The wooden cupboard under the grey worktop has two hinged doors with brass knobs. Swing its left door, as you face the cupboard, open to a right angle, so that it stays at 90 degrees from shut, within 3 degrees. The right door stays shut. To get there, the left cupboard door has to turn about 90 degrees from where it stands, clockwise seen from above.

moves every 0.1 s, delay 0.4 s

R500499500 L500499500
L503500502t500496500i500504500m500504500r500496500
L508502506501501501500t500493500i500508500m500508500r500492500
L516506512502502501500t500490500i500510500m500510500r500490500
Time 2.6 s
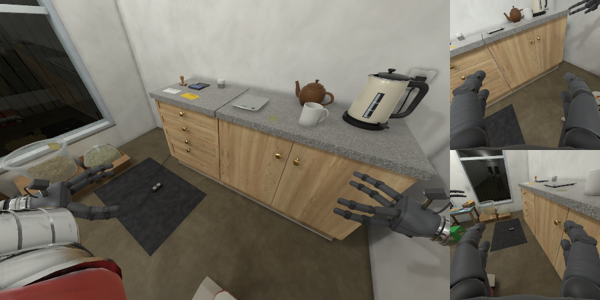C539 R589589314433519572574507567126t518426647i518574647m482574647r482426647e607607198 L415592317578532554549524416126t518574647i518426647m482426647r482574647e396595211

L525510518502502502500t500489500i500510500m500510500r500490500
L533513523503503502500t500491500i500510500m500510500r500490500
L539514527504504503500t500493500i500511500m500511500r500489500
L541515528504503504500t500495500i500511500m500511500r500489500
L542515528505503504500t500495500i500511500m500511500r500489500
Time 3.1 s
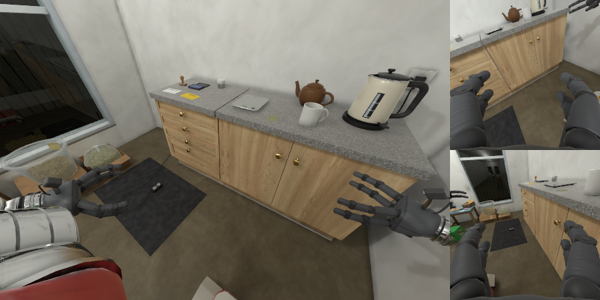C539 R589589314433519572574507567126t518426647i518574647m482574647r482426647e607607198 L422595322578532553546527415111t518564647i518437647m482437647r482563647e397598215

L542515527505502504500t500494500i500511500m500511500r500489500
L543515527505502504500t500493500i500511500m500511500r500489500
L544514526506502505500t500492500i500511500m500511500r500489500
L543513525506502505500t500491500i500505500m500505500r500495500
L543513525506502505500t500491500i500504500m500504500r500496500e516517529
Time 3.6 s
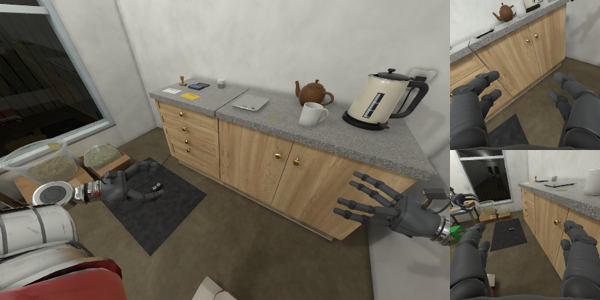C539 R589589314433519572574507567126t518426647i518574647m482574647r482426647e607607198 L444604338580533551539536415085t518553647i518452647m482452647r482548647e398607228

L544514525507502505500t500491500e520518529
L545513524508501506500t500498500i500509499m500509499r500491499e522517528
L544512523508501506500t500486497i500525494m500525494r500475494e524515526
L545512522508501506500t500498500i500499500m500499500r500501500
L545512521508500506500i500493501m500493501r500507501
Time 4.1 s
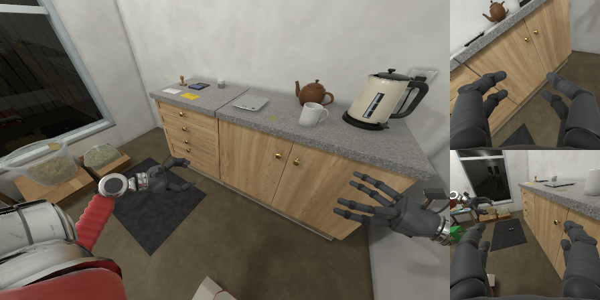C539 R589589314433519572574507567126t518426647i518574647m482574647r482426647e607607198 L469613352579533551532550419063t518540647i518462647m482462647r482538647e405616245

L546511521509500506500t500505501
L548511521509500507500
L547511520510500507500e538510519
L547510519510500507500e539508517
L548509517510500507500e539505516
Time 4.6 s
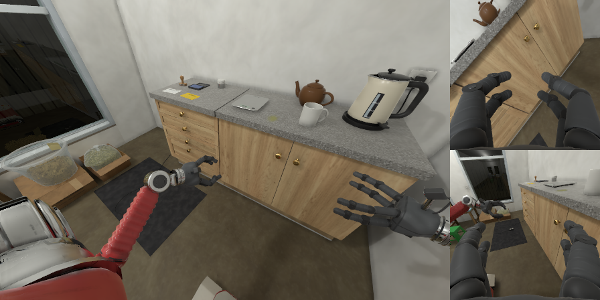C539 R589589314433519572574507567126t518426647i518574647m482574647r482426647e607607198 L493620365576534556524565428055t518536647i518465647m482465647r482535647e420624259

L549508517511500507500e540503514
L549508516511499508500
L548508515511499508500
L551507515512499508500
L549507514513499508500
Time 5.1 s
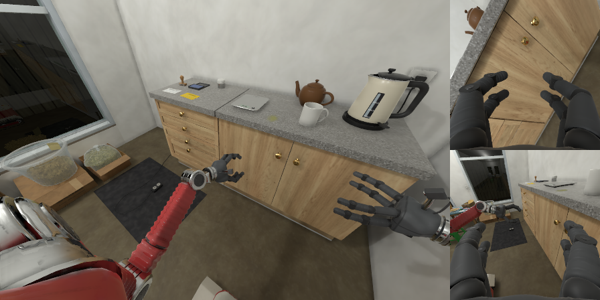C539 R589589314433519572574507567126t518426647i518574647m482574647r482426647e607607198 L520625376572532562514581443058t518537647i518463647m482463647r482537647e441627269

L549505513513499508500
L548505512513498509500
L544503510511498508500
L537502508509499506500
R499498499 L525501506507499505500
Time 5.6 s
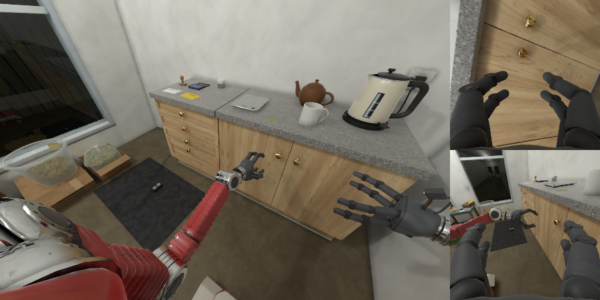C539 R589589314433519572574507567126t518426647i518574647m482574647r482426647e607607198 L547630385566527570501593463058t518537647i518463647m482463647r482537647e463625276

L515500504505499503500
L507499502
L502499502501500501500
hold
hold
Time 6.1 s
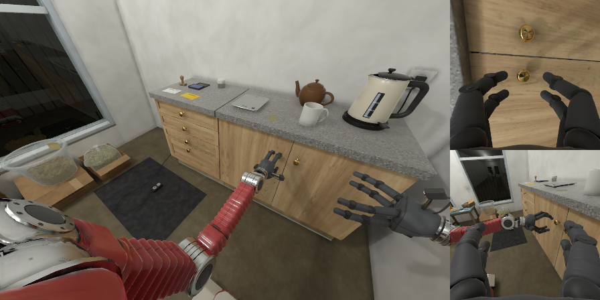C539 R589589314433519572574507567126t518426647i518574647m482574647r482426647e607607198 L564631390561522576491597479058t518537647i518463647m482463647r482537647e480619279

hold
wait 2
L499497499
hold
hold
L500499500
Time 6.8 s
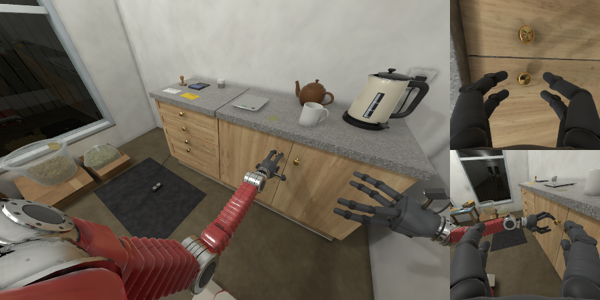C539 R589589314433519572574507567126t518426647i518574647m482574647r482426647e607607198 L565631390561522576490597480058t518537647i518463647m482463647r482537647e480619279

L502500504t500496500i500504500m500504500r500496500
L504500509500499500500t500495500i500505500m500505500r500495500
L507501515t500495500i500505500m500505500r500495500
L509502517t500495500i500505500m500505500r500495500
L509502518t500495500i500505500m500505500r500495500
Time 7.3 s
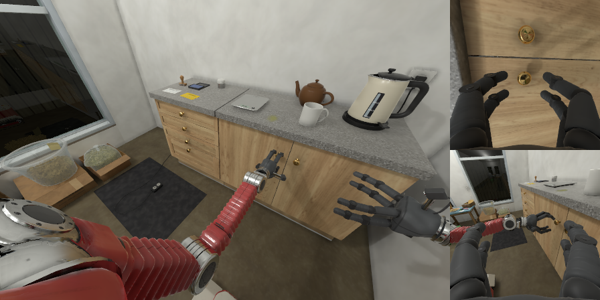C539 R589589314433519572574507567126t518426647i518574647m482574647r482426647e607607198 L565631391561522576490597480057t518537647i518463647m482463647r482537647e481619280

L509501514t500495500i500505500m500505500r500495500
L507499510t500495500i500505500m500505500r500495500
L504499506t500495500i500505500m500505500r500495500
L502499504t500495500i500505500m500505500r500495500
L501498503t500495500i500505500m500505500r500495500
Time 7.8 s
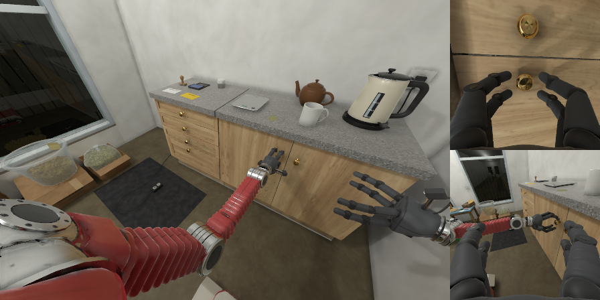C539 R589589314433519572574507567126t518426647i518574647m482574647r482426647e607607198 L570633400561522576490597480041t518528647i518471647m482471647r482529647e485613289

L501499501t500495500i500505500m500505500r500495500
L501500501t500495500i500505500m500505500r500495500
L501499501t500495500i500505500m500504500r500495500
L501498502t500495500i500505500m500504501r500495500
L501499502t500495500i500505500m500504501r500495500
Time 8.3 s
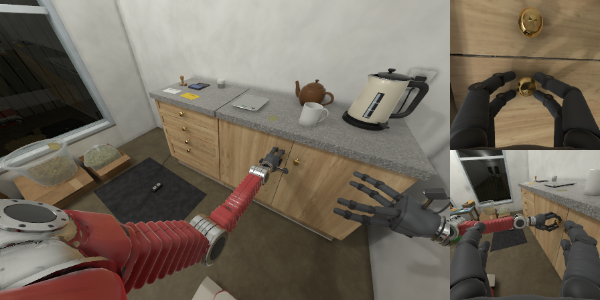C539 R589589314433519572574507567126t518426647i518574647m482574647r482426647e607607198 L571633402560522577490597480027t518521647i518478647m482478646r482522647e487611292

Lt500500499i500505500m500503501r500495500
L501499502t500501500i500505500m500503501r500495500
Li500505500m500503501r500495500
Li500505500m500503501r500494500
Li500505500m500503501r500494500
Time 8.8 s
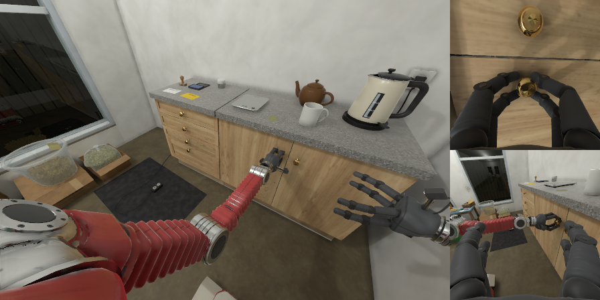C539 R589589314433519572574507567126t518426647i518574647m482574647r482426647e607607198 L572633402560522577490597480014t519515647i518485647m482486646r482515647e487611292

Li500506500m500503501r500494500
L499498498i500501500m500503501r500494500
L497498496500502500500m500503501r500495499
L494498492500503500500t500492497i500512494m500508496r500488494
L491498488500503500500t500479490i500531482m500526484r500470481
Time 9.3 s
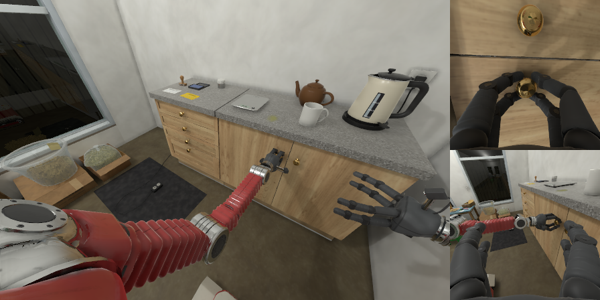C539 R589589314433519572574507567126t518426647i518574647m482574647r482426647e607607198 L572634403560522577490597480010t519517647i518491647m482492646r482509648e487611292

L486498482500504500500t500468481i500546464m500539468r500456464
L480498478500506499500t500468479i500548460m500541464r500454459
L473497474501508499500t499472482i500543464m500540466r500455461
L468497472501509500500
L463497470501510500500i500541465
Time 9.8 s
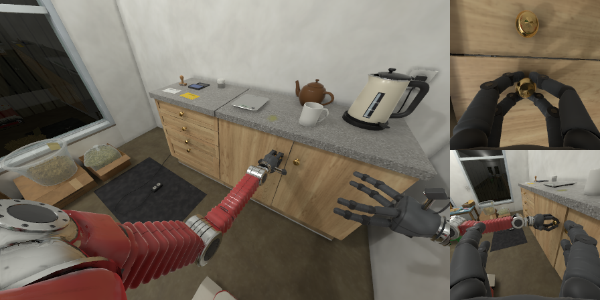C539 R589589314433519572574507567126t518426647i518574647m482574647r482426647e607607197 L569634398564523573489597480000t519510644i518496645m482496644r482506646e480615291

L461497471501511499500t499507504i500498502m500496503r500499501
L463497476501510499500t499504504m500499503r500498501
L468497480501509500500t499503503i500497501
L473498484501507500500t499495498i500509496m500508497r500488494
L478498488500506499500t499481489i500528482m500525484r500468480
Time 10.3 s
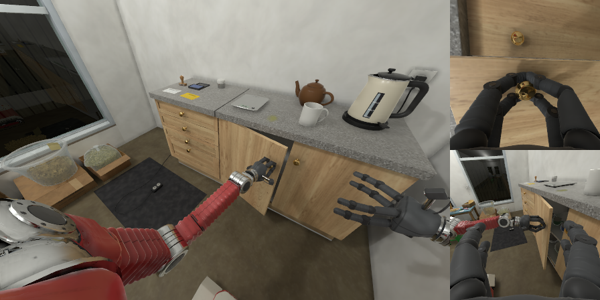C539 R589589314433519572574507567126t518426647i518574647m482574647r482426647e607607198 L553634382575523562486597481000t520508643i518498645m482497644r482506646e450622289

L486498493500504499500t499470480i500541466m500539467r500455463
L491497496501503500500t499469478i500542463m500542463r500453459
L495496499t499471480m500541464r500454460
Lt499471481m500540466
Lt499506502i500497502m500497502r500498500
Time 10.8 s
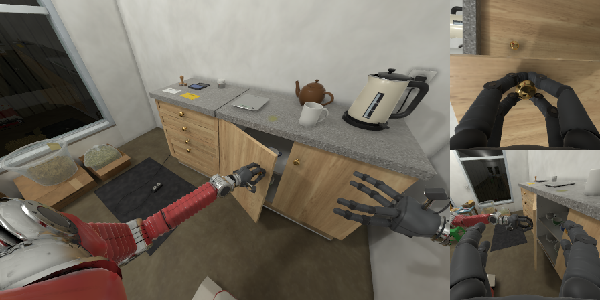C539 R589589314433519572574507567126t518426647i518574647m482574647r482426647e607607198 L541634373582523553484597483000t519509644i518499645m482497645r482506647e428619292

Lt499499500i500506498m500506498r500489496
Lt499492497i500515493m500515493r500480490
L497497500t500498498i500504496m500505496r500491494
L496497499t500515501i500481501m500483501r500514499
L494496498t500526502i500466502m500468502r500530500
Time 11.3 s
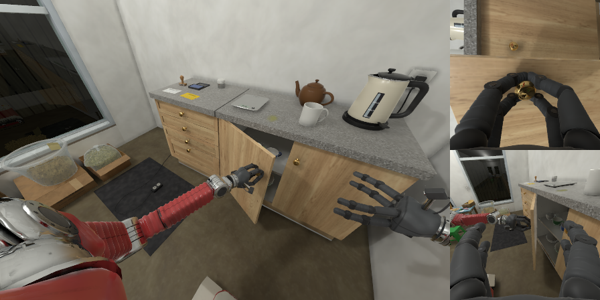C539 R589589314433519572574507567126t518426647i518574647m482574647r482426647e607607198 L540634373582523552484597484000t519512645i518498646m482495645r482507647e427618292

L493496497t500527502i500462502m500468503r500530501
L491497495499501501500t500516500m500476500
L489495496498502502500t500505499i500489499m500490499e488496500
L485487501495503505500e483488512
L481479506493505509500t500499500i500501500m500499500e477478526
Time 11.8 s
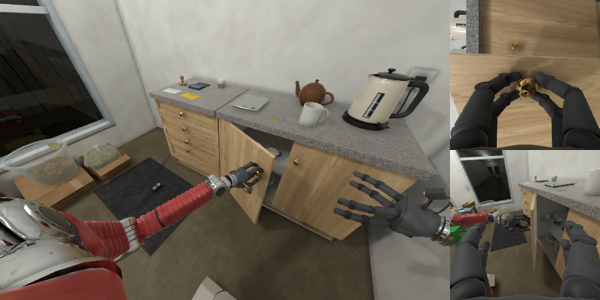C539 R589589314433519572574507567126t518426647i518574647m482574647r482426647e607607198 L538633372582522552484597484045t519533647i518472647m482472647r482528647e424618292

L481471511492507512500
L483465512492507514500
L486463511493507515500
L490465510493506515500
L494467510494505516500
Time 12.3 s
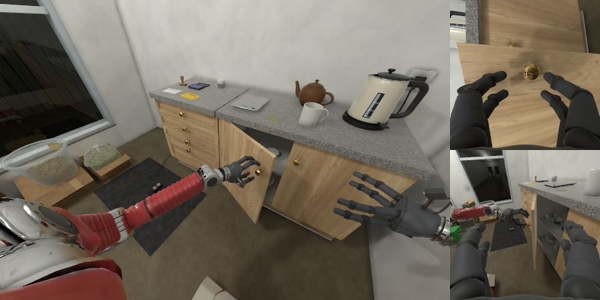C539 R589589314433519572574507567126t518426647i518574647m482574647r482426647e607607198 L530626374582538543470592476060t519538646i518462646m482462646r482537647e414609302

L497468510495505516500
L501469510496504516500
L505471511497503517500
L510474512497502518500
L515476513497502518500
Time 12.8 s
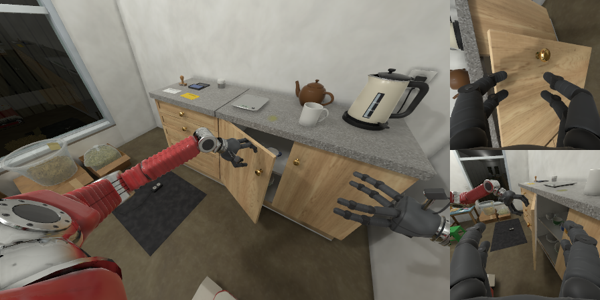C539 R589589314433519572574507567126t518426647i518574647m482574647r482426647e607607198 L525609379571564529443576470060t519538646i518462646m482462646r482537647e415592321

L518481512497501518500
L519484511498501518500
L518488510498501515500
L514492507499500512500
L510495504500500508500
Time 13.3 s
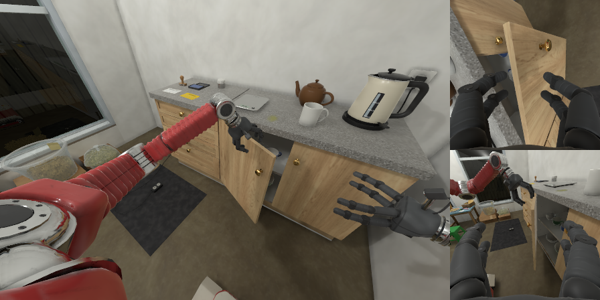C539 R589589314433519572574507567126t518426647i518574647m482574647r482426647e607607198 L530597386547585522420552469060t519538646i518462646m482462646r482537647e436578337

L507496502500500505500
hold
hold
hold
L499503500t500497500i500503500m500503500r500496500
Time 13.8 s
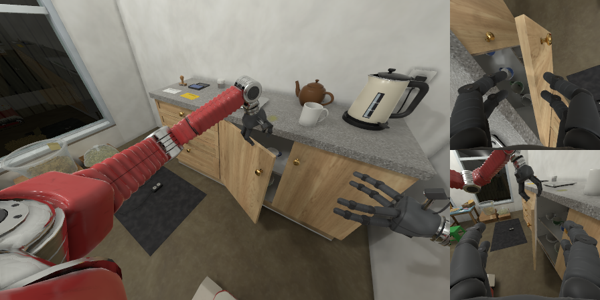C539 R589589314433519572574507567126t518426647i518574647m482574647r482426647e607607198 L537594390529594519411534468060t519538646i518462646m482462646r482537647e453568341

L499509500t500493500i500507500m500507500r500493500
L499516499t500490500i500510500m500510500r500490500
L499521499t500499500i500502500m500501500r500498499
L499522499t500490498i500515497m500515497r500484496
L498518498501501500500t500499500i500501500m500501500r500498500
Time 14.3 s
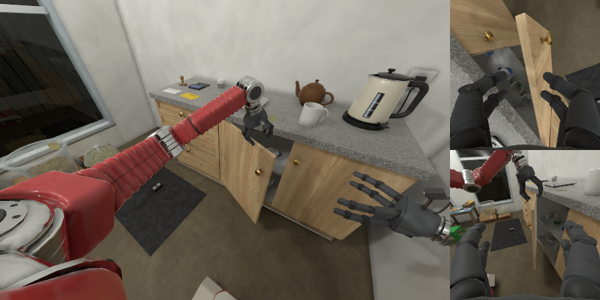C539 R589589314433519572574507567126t518426647i518574647m482574647r482426647e607607198 L537596390529594519411533468055t519535646i518464646m482464646r482535647e453569341

L495513496501502501500t500496500i500504500m500504500r500497500
L491507494501502501500t500494499i500509498m500509498r500492498
L486503491502502501500t500481494i500528490m500528490r500473490
L482501488502502502500t500473489i500541481m500538482r500462482
L476499486503504502500t500505502i500496502m500492503r500507503
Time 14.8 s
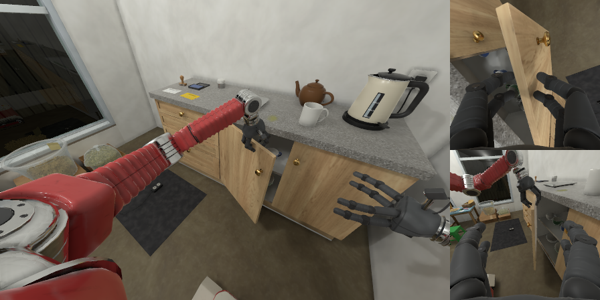C539 R589589314433519572574507567126t518426647i518574647m482574647r482426647e607607198 L536606389528594519411533470037t519527646i518474646m482473646r482525646e451574339

L471499485503506503500t500514505i500491503m500485505r500508503
L462499484504507504500t500516505i500489503m500482505r500510503
L456499483505508504500t500507502m500490502r500506501
L452498484505509505500t500501500i500499500m500498500r500501500
L450499487505509506500m500502500r500498500
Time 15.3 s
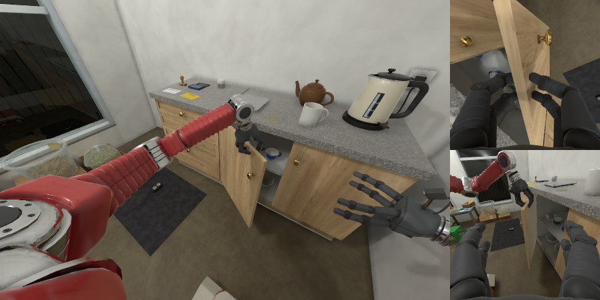C539 R589589314433519572574507567126t518426647i518574647m482574647r482426647e607607198 L525608383526594522408531477025t519520645i518479646m482481645r482521646e439577337

L450499491504508506500i500504499m500503500
L449499494504508506500r500499500
L448498497504508506500
L448498500504508507500
L450499504503508507500m500502499
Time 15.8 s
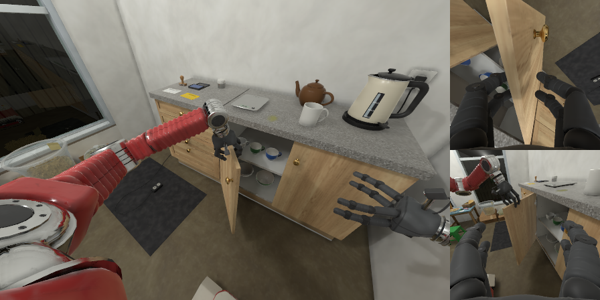C539 R589589314433519572574507567126t518426647i518574647m482574647r482426647e607607198 L499608375521594527403523494037t519526646i518473647m482473647r482526647e413574332

L453499507502508506500
L457499510502507506500
L460498511502506506500m500499500
L466499511502506505500m500499500
L470499511502505504500
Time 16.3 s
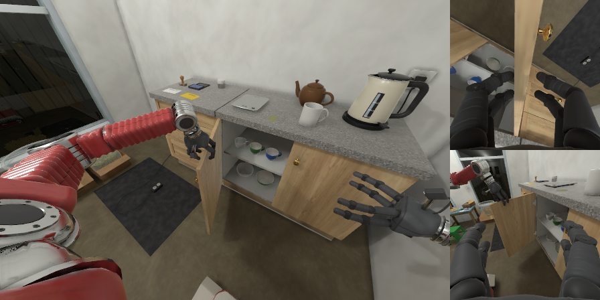C539 R589589314433519572574507567126t518426647i518574647m482574647r482426647e607607198 L472608376514594531401511511036t519526646i518474646m482475646r482526647e390561322

L475498510501504504500
L478498509501504504500
L484499507501503503500
L487499506501502502500
L492499504500501501500t500499500
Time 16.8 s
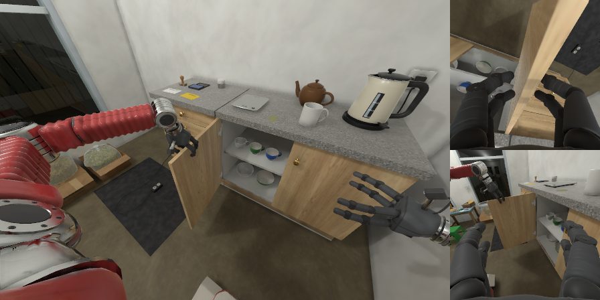C539 R589589314433519572574507567126t518426647i518574647m482574647r482426647e607607198 L453608383509594533402502521036t519526646i518474646m482475646r482526647e381550316

L495499502500501501500
L497498501
hold
hold
hold
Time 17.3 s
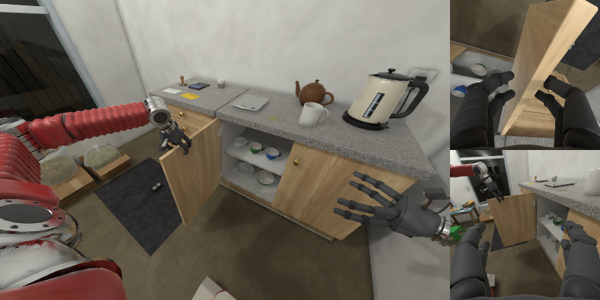C539 R589589314433519572574507567126t518426647i518574647m482574647r482426647e607607198 L447608385507594533403498525036t519526647i518474646m482475646r482526647e380548314

L499494498t500504500i500497500m500496500r500504500
L498487496t500507500i500493500m500493500r500507500
L496478494t500510500i500490500m500490500r500510500
L494470492t500511500i500489500m500489500r500511500
L491462490t500511500i500489500m500488500r500512500
L489458489i500492500
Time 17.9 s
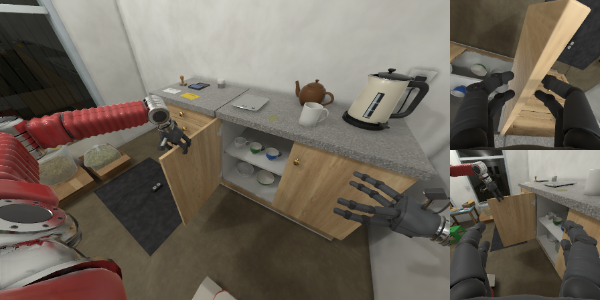C539 R589589314433519572574507567126t518426647i518574647m482574647r482426647e607607198 L447605385507594533403498525041t519529647i518472647m482472646r482528647e379546314

L489462491
L491469493
L493478495
L495486497i500499500
L497494499
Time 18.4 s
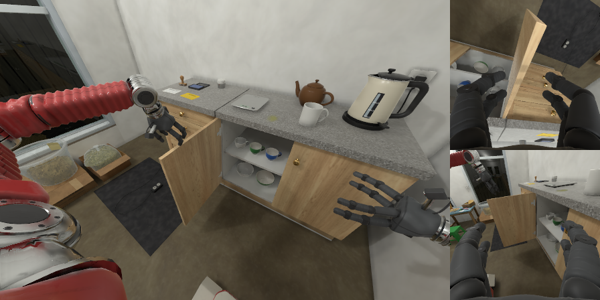C539 R589589314433519572574507567126t518426647i518574647m482574647r482426647e607607198 L442587380507594534403498525068t519542647i518458647m482458646r482542647e375536309

L499497500
hold
hold
hold
hold
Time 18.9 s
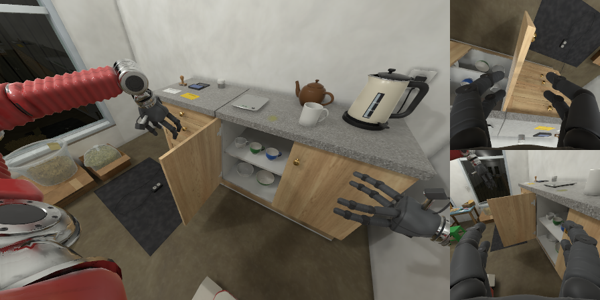C539 R589589314433519572574507567126t518426647i518574647m482574647r482426647e607607198 L440580379507594533403498525069t519543647i518457647m482457646r482543647e374532307

hold
hold
hold
hold
hold
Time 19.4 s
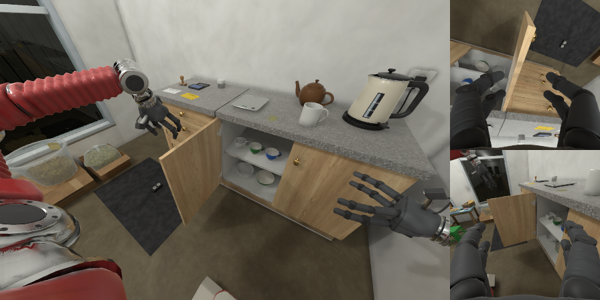C539 R589589314433519572574507567126t518426647i518574647m482574647r482426647e607607198 L440580379507594533403498525069t519543647i518457647m482457646r482543647e374533307

hold
hold
hold
hold
hold
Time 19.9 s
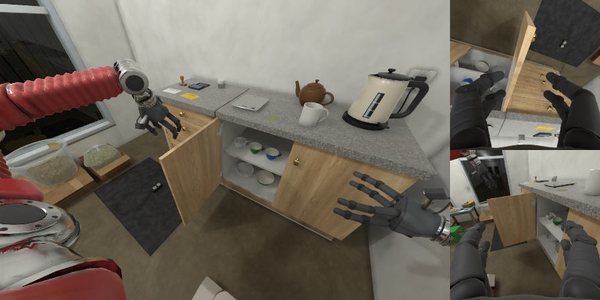C539 R589589314433519572574507567126t518426647i518574647m482574647r482426647e607607198 L440580379507594533403498525069t519543647i518457647m482457646r482543647e374533307

done
